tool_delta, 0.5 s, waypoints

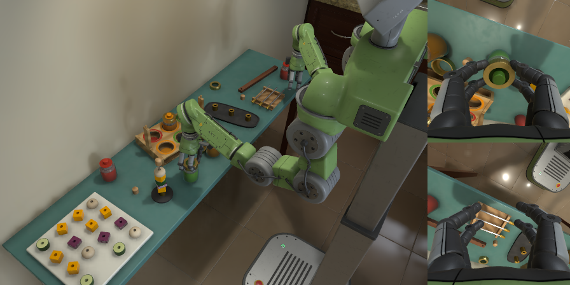R 399 992 1411, 1 100 0, -13 0 -99, 60, tips 18 -38 147, 18 38 147, -18 38 147, -18 -38 146. L -59 1038 936, 0 100 0, -35 0 -94, 34, tips 19 25 146, 18 -25 145, -18 -28 145, -18 30 145. Base. Camera 1131, 2 70 71, 100 -3 0

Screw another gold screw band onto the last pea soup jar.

R501500500500500500501t500499500i500501500m500500500r500500500 L502500517499499434485t497472488i506540480m506546476r506453474 B500500500
